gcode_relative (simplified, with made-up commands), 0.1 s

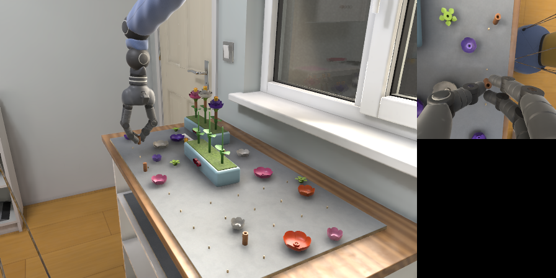R 553 118 81, -9 -5 -100, -100 4 8, 0, tips 0 -12 176, 15 13 179, -15 6 176. Base. Camera 262 -943 469, 44 83 -35, 88 -47 0

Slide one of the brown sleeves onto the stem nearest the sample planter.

G91 G1 X14.4 Y-9.5 Z16.0
